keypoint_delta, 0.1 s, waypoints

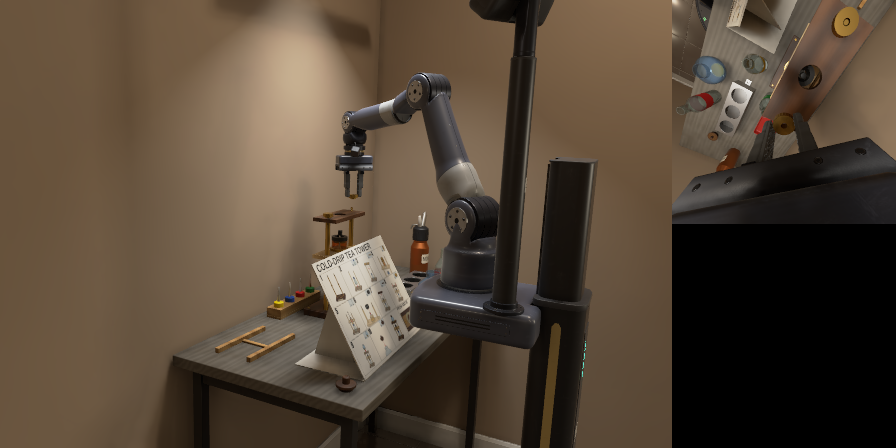R 62 242 1866, 1 100 -1, -96 0 -29, 29. Base. Camera 614, 0 18 98, 100 -3 0

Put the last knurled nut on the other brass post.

R500508502490500497510500503 B500499500
